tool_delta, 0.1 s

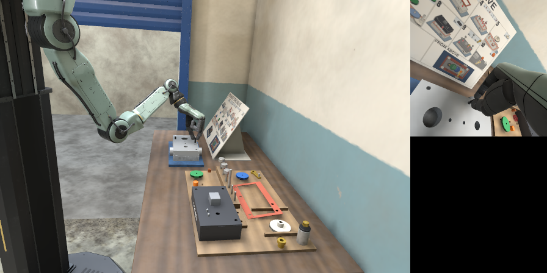R -19 439 1273, 4 98 -18, 98 -7 -16, 0, tips 20 46 149, 22 68 150, 8 54 76, -13 52 68. Base. Camera 1343, 2 32 95, 100 -7 0

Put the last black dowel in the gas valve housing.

R501498506t502508498i502493498m500500500r500500500 B500500500
